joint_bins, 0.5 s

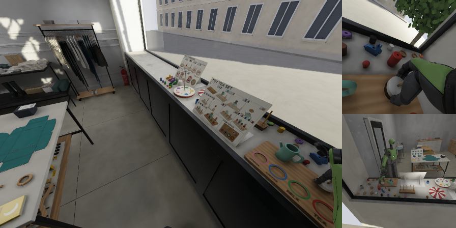R joints 33 39 75 -94 60, 542 -549 54, 0 0 -100, 20 -98 0, 51, tips 15 12 124, 24 78 125, 7 78 125, -10 43 56. Torso joints 749. Base. Camera 130 29 599, 73 26 -63, 34 -94 0

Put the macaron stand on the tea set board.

124 126 123 138 130 96 128 128 128 128 128 128 128 128 128 128 128 128 128 128 128 128
